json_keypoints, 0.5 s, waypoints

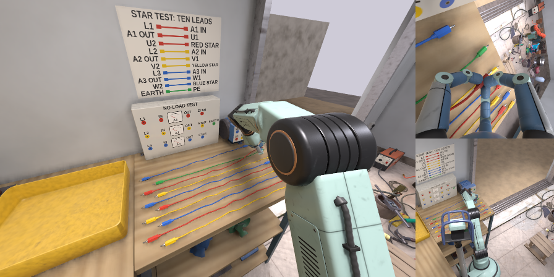R 524 -307 908, 2 -62 -79, -85 -43 31, 6, tips 0 -13 133, 5 3 130, -12 8 133. Base. Head -24 30. Camera 101 173 1307, 79 -35 -51, -41 -91 0
{"arm": {"points": [521.2, -232.9, 1002.4, 535.0, -301.3, 904.0, 512.9, -312.4, 912.0], "thumb": [0.0, -12.7, 132.8], "index": [5.1, 3.3, 129.6], "middle": [-11.6, 8.4, 132.9]}, "base": [0.0, 0.0, 0.000], "head": [-0.420, 0.532]}

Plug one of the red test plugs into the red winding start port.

{"arm": {"points": [499.4, -221.6, 1015.5, 545.5, -278.6, 920.0, 534.9, -294.3, 926.4], "thumb": [0.0, -8.9, 130.8], "index": [4.6, 3.1, 129.5], "middle": [-7.1, 3.9, 129.5]}, "base": [0.1, 0.0, 0.000], "head": [-0.419, 0.532]}
